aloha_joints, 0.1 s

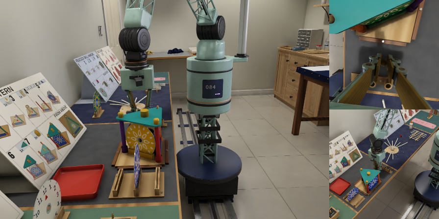R joints 32 48 109 0 23 -32, 653 -386 42, -1 0 -100, 0 -100 0, 17. Torso joints 162. Camera 1536 -278 429, -94 -2 -34, 0 100 -4
[0.554, 0.829, 1.910, -0.006, 0.409, -0.550, 0.10, 0.162]

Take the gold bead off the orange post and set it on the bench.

[0.554, 0.848, 1.920, 0.000, 0.370, -0.556, 0.00, 0.162]
